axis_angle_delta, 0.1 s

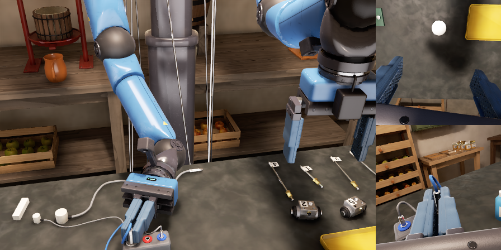R 677 -78 154, 96 -28 0, -28 -96 0, 9. L 683 216 313, 0 0 -100, 0 100 0, 94. Camera 1141 -13 633, -86 5 -51, 5 100 1

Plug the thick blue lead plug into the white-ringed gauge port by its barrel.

right position: 0.0 -0.1 0.0; rotation: -0.01 -0.91 -0.42 0.2; gripper: 2.0
left position: 0.0 0.0 0.0
